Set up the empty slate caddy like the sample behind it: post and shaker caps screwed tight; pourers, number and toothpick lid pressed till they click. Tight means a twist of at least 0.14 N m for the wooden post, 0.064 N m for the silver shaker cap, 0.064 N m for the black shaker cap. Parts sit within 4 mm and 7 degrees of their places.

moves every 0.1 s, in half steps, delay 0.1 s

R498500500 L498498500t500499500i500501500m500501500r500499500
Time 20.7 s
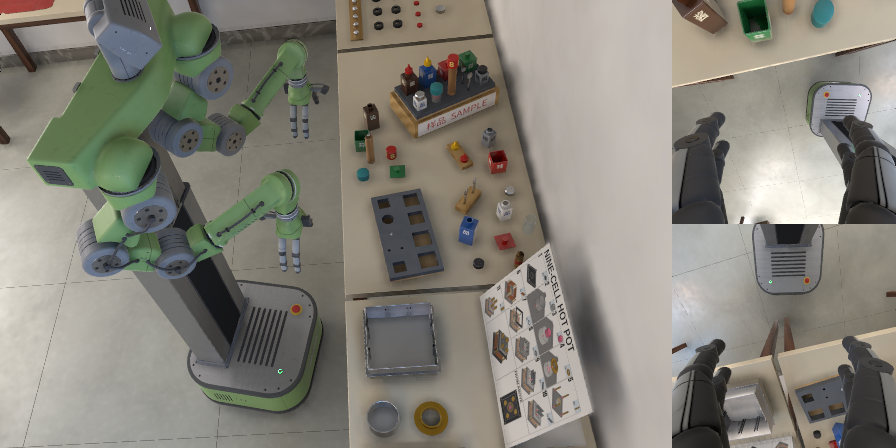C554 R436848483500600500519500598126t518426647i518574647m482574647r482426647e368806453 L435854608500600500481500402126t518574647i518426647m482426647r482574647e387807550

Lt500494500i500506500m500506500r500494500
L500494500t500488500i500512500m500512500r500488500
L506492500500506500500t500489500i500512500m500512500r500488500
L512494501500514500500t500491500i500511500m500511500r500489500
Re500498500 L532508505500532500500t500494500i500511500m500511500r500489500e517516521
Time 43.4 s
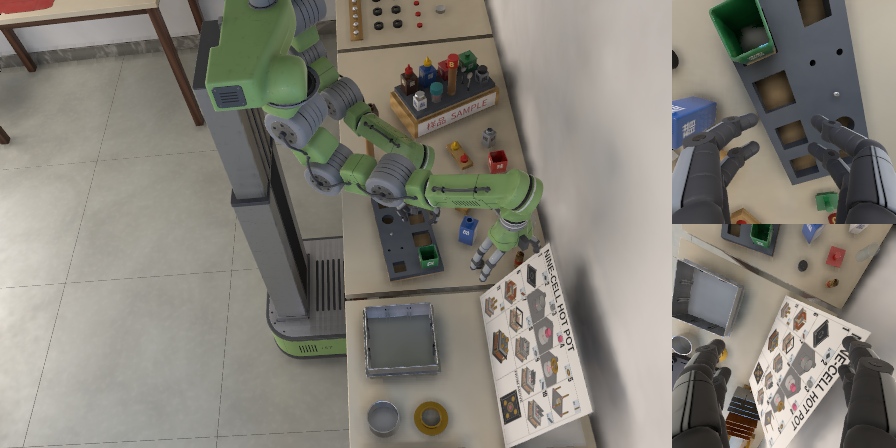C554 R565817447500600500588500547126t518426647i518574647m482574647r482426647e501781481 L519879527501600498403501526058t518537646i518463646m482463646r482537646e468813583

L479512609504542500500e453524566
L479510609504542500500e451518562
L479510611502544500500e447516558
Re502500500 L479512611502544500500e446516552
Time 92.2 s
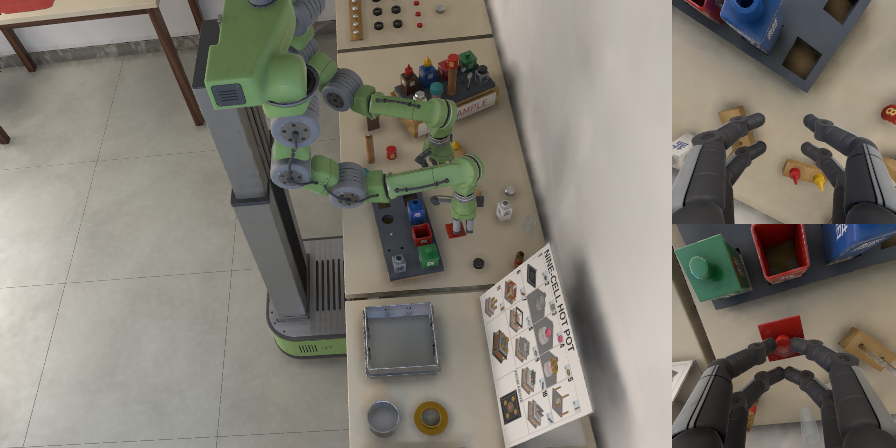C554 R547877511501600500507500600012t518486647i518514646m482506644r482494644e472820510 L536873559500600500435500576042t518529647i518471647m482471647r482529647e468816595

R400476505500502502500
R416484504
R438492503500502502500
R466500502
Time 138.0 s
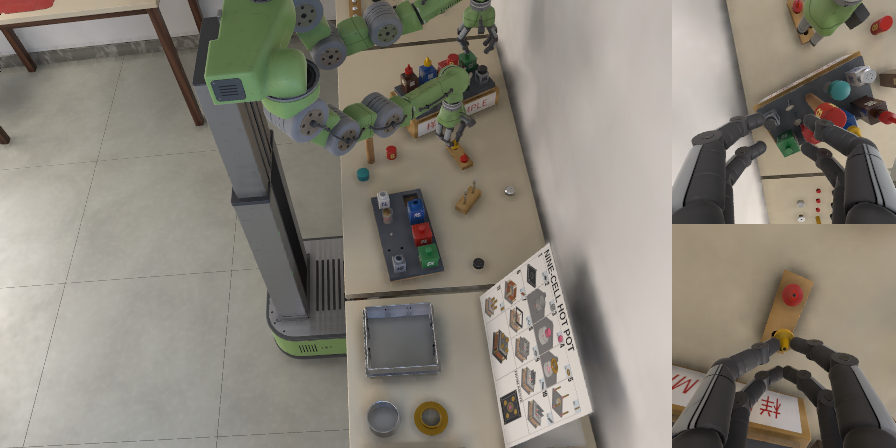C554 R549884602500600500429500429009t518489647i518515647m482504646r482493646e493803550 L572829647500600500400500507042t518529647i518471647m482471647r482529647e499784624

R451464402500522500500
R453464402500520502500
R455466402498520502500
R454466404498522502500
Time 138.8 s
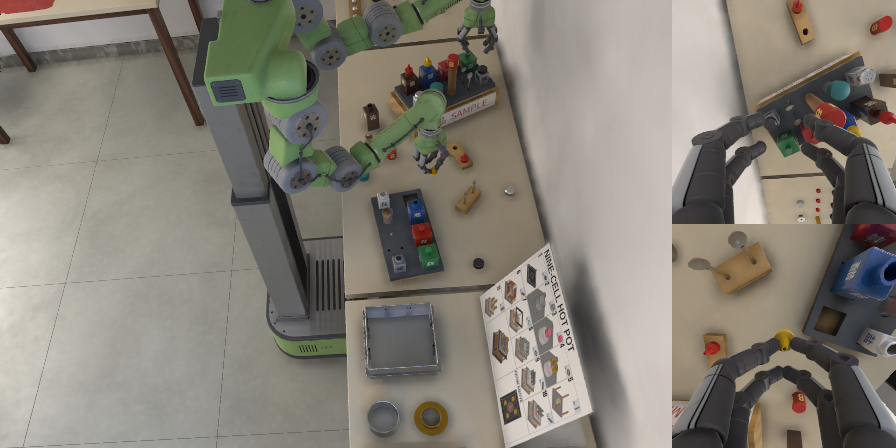C554 R530869562501600501412501453009t518489647i518515647m482504646r482493646e465818520 L572829647500600500400500507042t518529647i518471647m482471647r482529647e499784625

R452468404498520502500
R458472412498520502500
R467480430498516502500
R478490453498510502500
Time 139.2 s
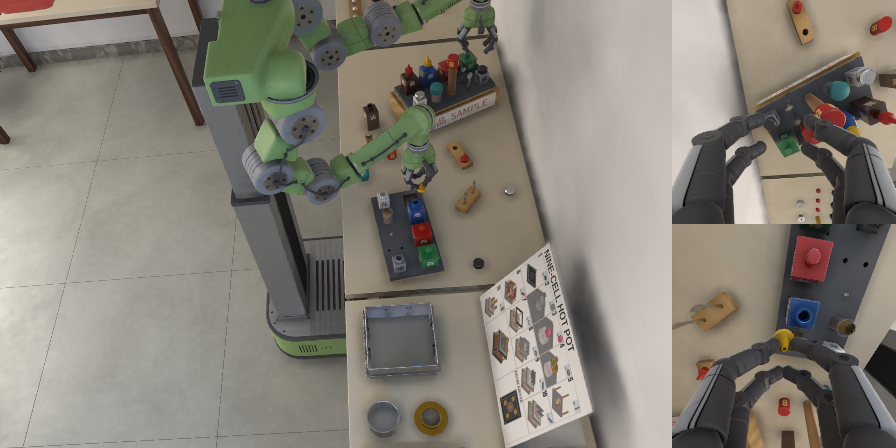C554 R519861541501600501405501468009t518489647i518515647m482504646r482493646e449815509 L571829647500600500400500507042t518529647i518471647m482471647r482529647e500784625

R489498477
R496506492
R498512498498500500500
R498514498
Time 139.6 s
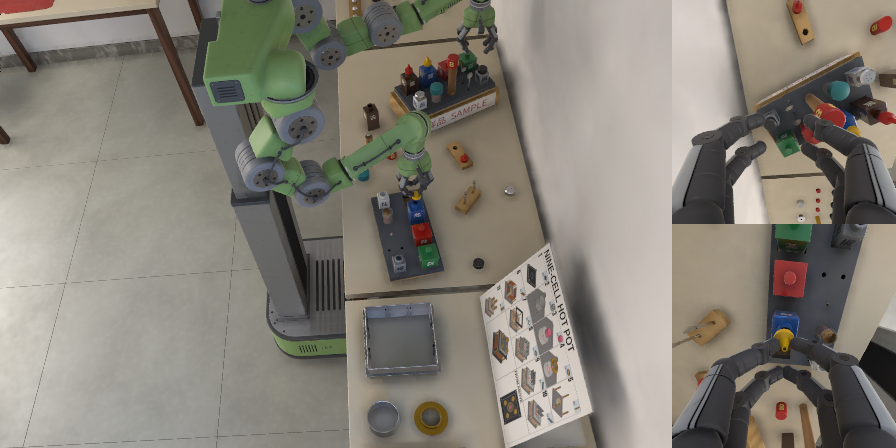C554 R517861536500600501404500471009t518489647i518515647m482504646r482493646e447815508 L572829647500600500400500507042t518529647i518471647m482471647r482529647e500784625

R496510498
R496508498
hold
R498502500
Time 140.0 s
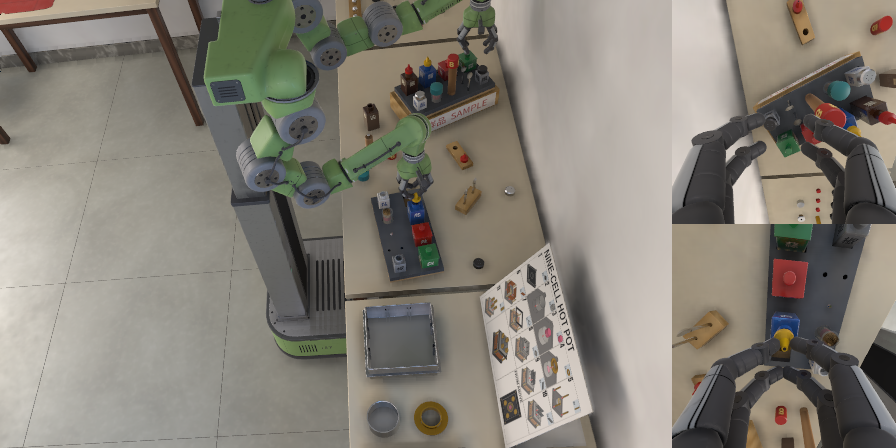C554 R517864536500600500404500471009t518489647i518515647m482504646r482493646e446816508 L572829647500600500400500507042t518529647i518471647m482471647r482529647e499784625

Re502484502
hold
hold
hold
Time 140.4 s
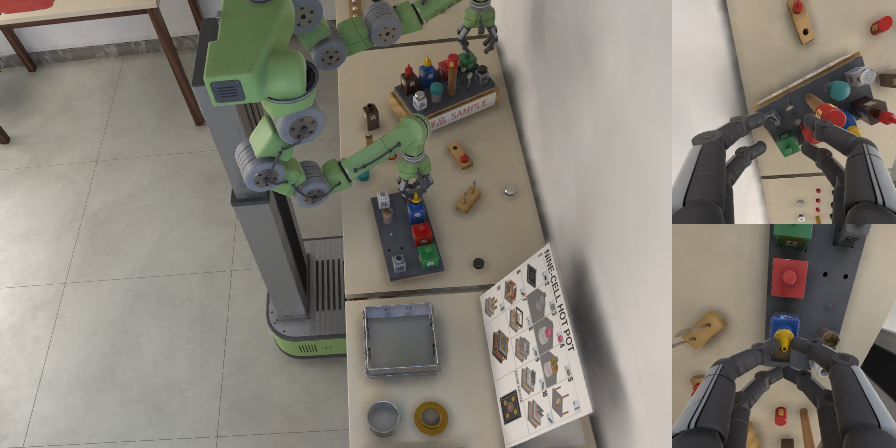C554 R517864536500600500404500471009t518489647i518515647m482504646r482493646e446815508 L572829647500600500400500507042t518529647i518471647m482471647r482529647e500784625

hold
hold
hold
R500500500
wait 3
R498500500500500502500
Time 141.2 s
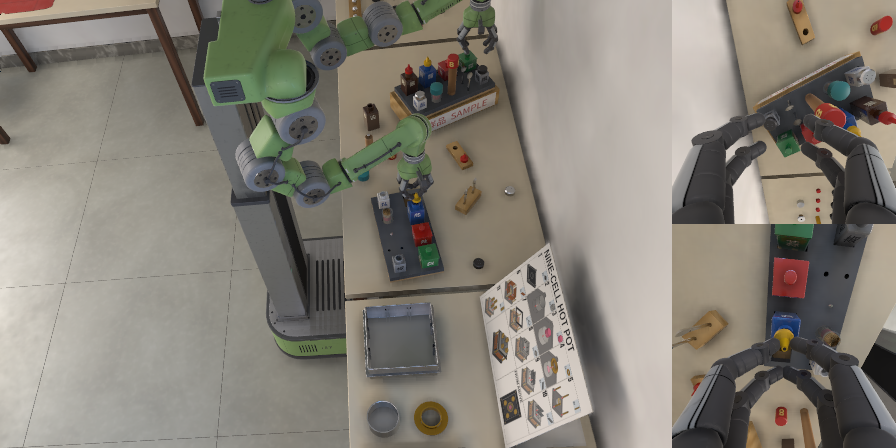C554 R517864536500600500404500471009t518489647i518515647m482504646r482493646e446815508 L572829647500600500400500507042t518529647i518471647m482471647r482529647e500784625

R496502502
R496504502500500502500
R496508500500500502500
R498510498
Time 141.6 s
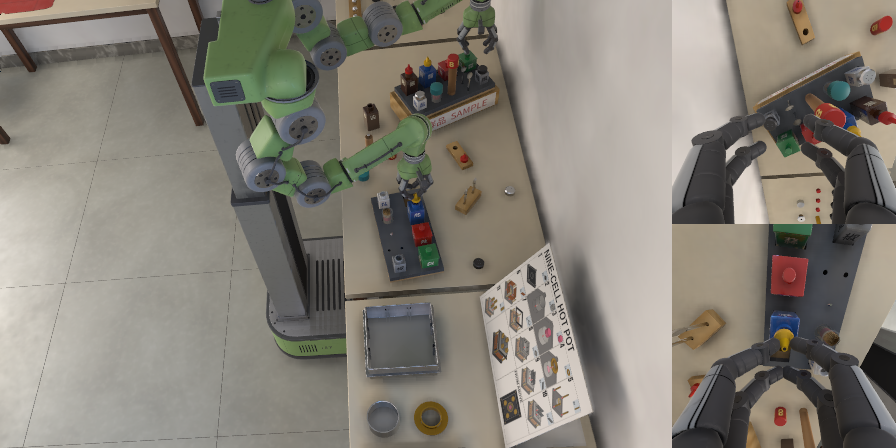C554 R517865537498600500404498471009t518489647i518515647m482504646r482493646e447815508 L572829647500600500400500507042t518529647i518471647m482471647r482529647e499784625

R498510498
R498510498
R498510500
R498508500
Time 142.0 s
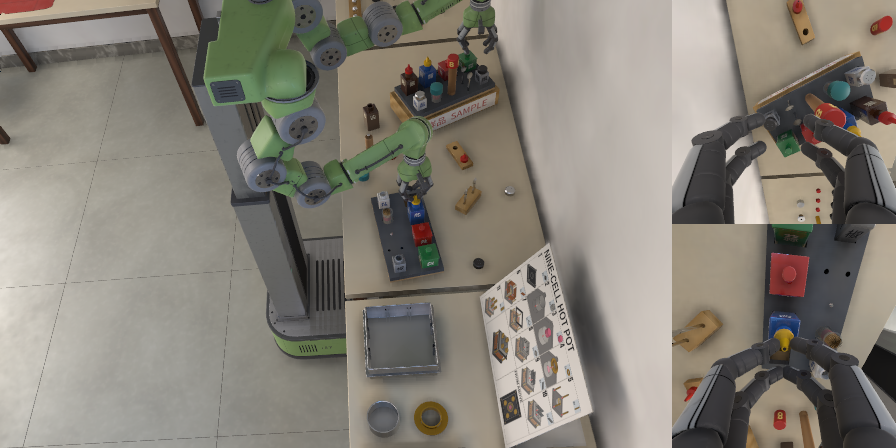C554 R517867537498600500404498471009t518489647i518515647m482504646r482493646e447816509 L572829647500600500400500507042t518529647i518471647m482471647r482529647e499784625

hold
hold
hold
R498508498t500513494i500480491m500484492r500516492
R498512498t500514494i500478490m500483491r500517491
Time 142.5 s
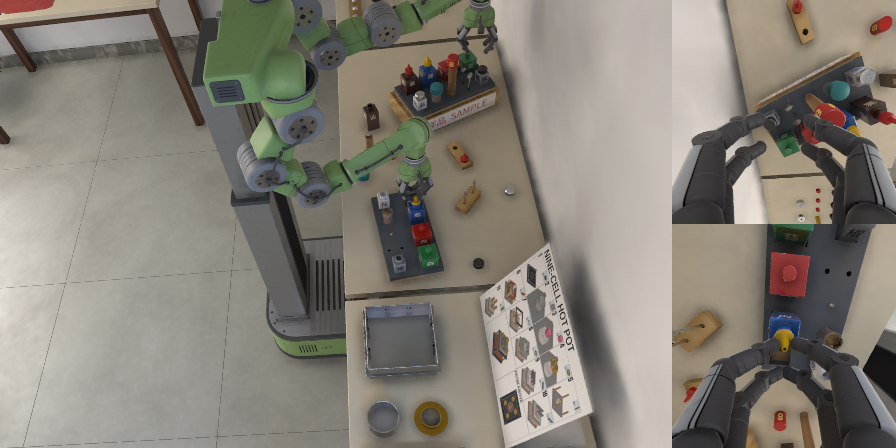C554 R517868537498600499404498471009t518489647i518515647m482504646r482493646e447817509 L572829647500600500400500507042t518529647i518471647m482471647r482529647e500784625

R496514498r500518491
R496518498t500514494m500482491
R496522498
R496524498
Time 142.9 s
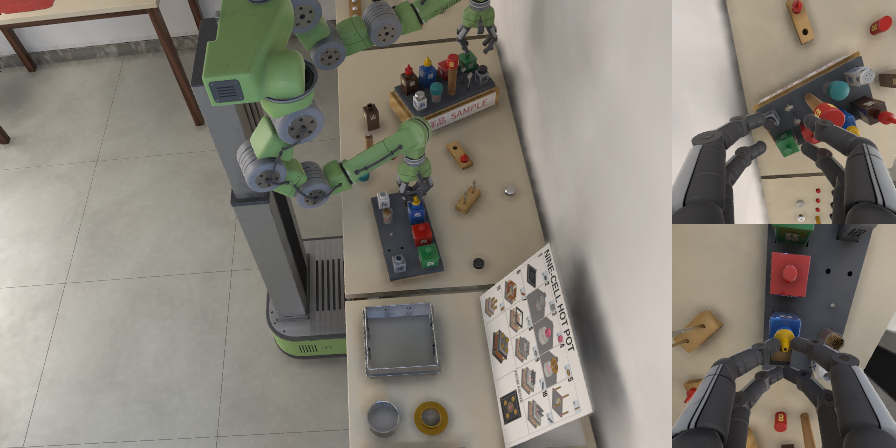C554 R517868537499600499404499471009t518490646i518515647m482504646r482493646e447817509 L571829647500600500400500507042t518529647i518471647m482471647r482529647e500784625

R496528498
R496530498
hold
hold
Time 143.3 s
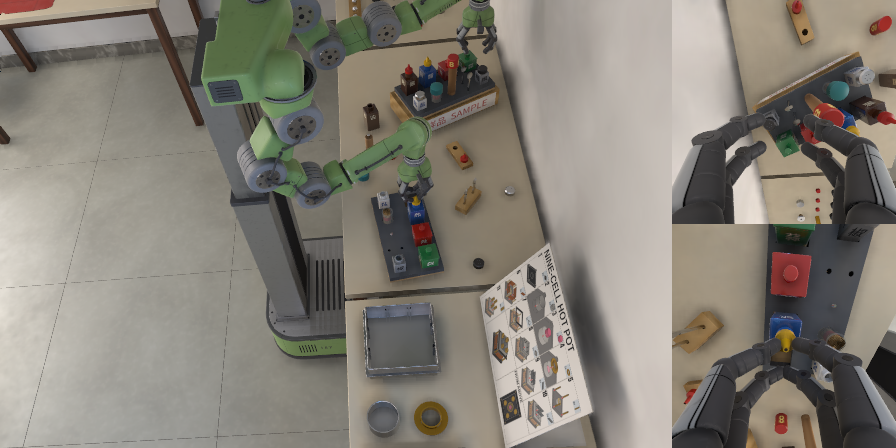C554 R517869537499600498404499471010t518491646i518517646m482504646r482493646e448817509 L571829647500600500400500507042t518529647i518471647m482471647r482529647e500784625

hold
R496514498502500502500t500510496i500479493m500486492r500514493
R496502498500498500500t500498499i500492498m500502498r500500498
R498500498t500485500i500508500m500520500r500483500
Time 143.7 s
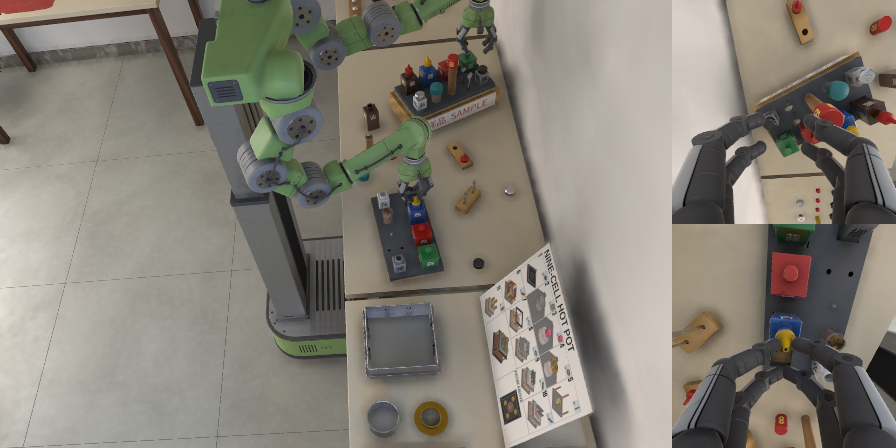C554 R517869537499600498404499471010t518490646i518516646m482504646r482493646e448817509 L571829647500600500400500507042t518529647i518471647m482471647r482529647e500784625

R498498498t500480501i500514500m500526501r500477501
R496486498t500480501i500518501
R496470500502502500500t500491501m500512501
R496450500t500498500i500504500
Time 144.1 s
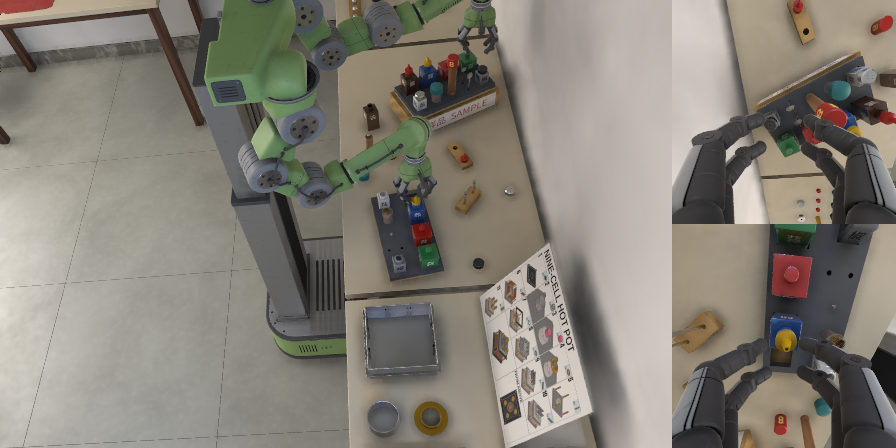C554 R517868537499600498404499471039t518472647i518527646m482526646r482474646e447817509 L572829647500600500400500507042t518529647i518471647m482471647r482529647e500784625

R498438498
R498446498i500499500
R498462500t500501500i500499500
R498480500
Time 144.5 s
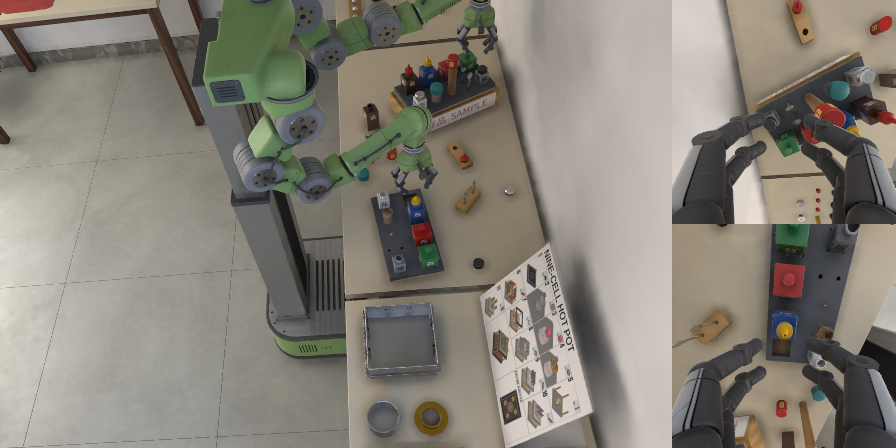C554 R517856537499600498404499472046t518469647i518531647m482530647r482470647e448812509 L572829647500600500400500507042t518529647i518471647m482471647r482529647e500784625

hold
hold
B500501500
B504509500
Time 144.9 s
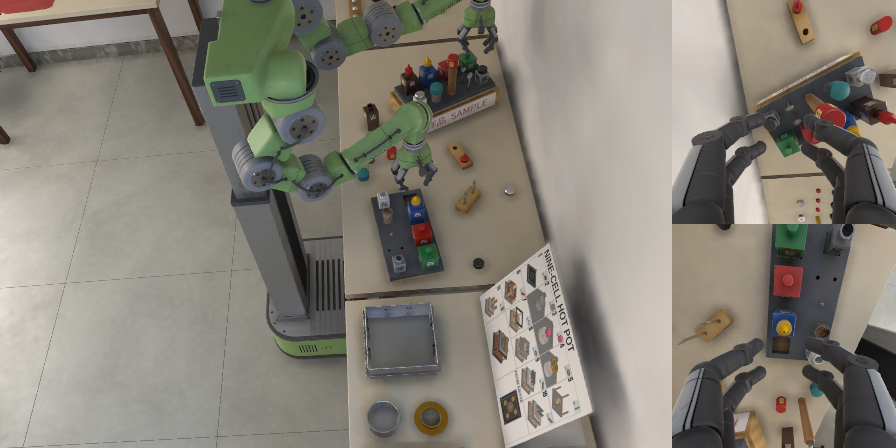C554 R517854537499600498404499471044t518470647i518531647m482530647r482470647e448810509 L572829647500600500400500507042t518529647i518471647m482471647r482529647e499784625

B511522499
B518535498
R505500514 B520541498
B519538499
